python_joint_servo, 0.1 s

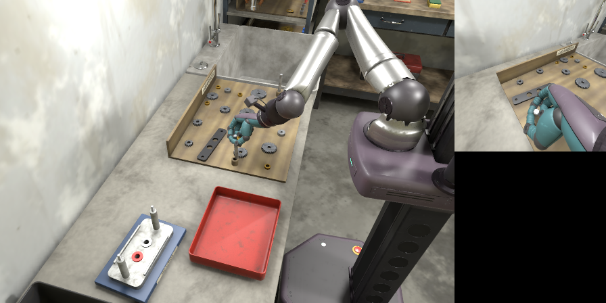R joints 61 74 72 133 43 -69 -23, 496 -3 966, 40 39 -83, 57 -82 -10, 0, tips 17 40 106, 20 50 107, 7 45 63, -10 43 56, -22 41 51. Torso joints 772. Base. Camera 357 810 1697, 13 -72 -68, -98 -20 1
arm.servo_j([1.067, 1.283, 1.252, 2.318, 0.749, -1.202, -0.410])
arm.gripper.move(0.000)
arm.move_thumb(0.017, 0.040, 0.106)
arm.move_index(0.020, 0.050, 0.107)
arm.move_middle(0.007, 0.045, 0.063)
arm.move_ring(-0.010, 0.043, 0.056)
arm.move_little(-0.022, 0.041, 0.051)
torso.move(0.772)
base.move(0.000, 0.000, 0.000)

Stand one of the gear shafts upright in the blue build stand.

arm.servo_j([1.078, 1.280, 1.252, 2.323, 0.747, -1.196, -0.412])
arm.move_thumb(0.018, 0.044, 0.103)
arm.move_index(0.020, 0.047, 0.105)
arm.move_little(-0.021, 0.041, 0.051)
